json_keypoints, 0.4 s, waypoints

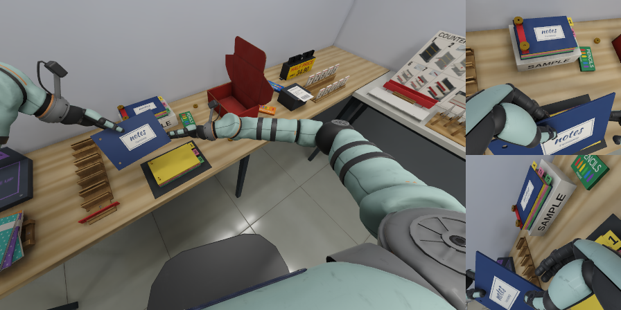R 519 75 159, -19 96 21, 63 29 -72, 23, tips 13 22 105, 17 57 106, 4 58 105. L 519 201 209, -25 -79 -56, -64 -30 71, 0, tips 12 -34 105, 17 -44 105, 4 -46 105. Base. Camera 141 -19 545, 54 -17 -82, -25 -97 4
{"right": {"points": [541.8, -40.0, 133.4, 505.4, 68.7, 174.8, 532.4, 81.1, 143.5], "thumb": [12.9, 21.5, 104.6], "index": [17.3, 57.1, 105.6], "middle": [3.7, 57.5, 105.5]}, "left": {"points": [549.3, 295.4, 276.1, 512.5, 197.9, 215.9, 525.2, 203.9, 201.6], "thumb": [11.9, -34.1, 104.5], "index": [16.6, -44.5, 105.3], "middle": [3.6, -45.6, 105.1]}, "base": [0.0, 0.0, 0.000]}

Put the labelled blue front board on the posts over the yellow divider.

{"right": {"points": [537.7, -16.6, 138.3, 501.2, 92.2, 179.4, 528.1, 104.5, 148.3], "thumb": [13.2, 21.6, 104.5], "index": [17.2, 57.2, 105.5], "middle": [3.8, 57.6, 105.4]}, "left": {"points": [549.4, 295.4, 276.2, 512.5, 197.8, 215.9, 525.2, 203.9, 201.7], "thumb": [13.5, -48.4, 99.3], "index": [16.9, -34.7, 100.9], "middle": [3.8, -41.5, 103.4]}}
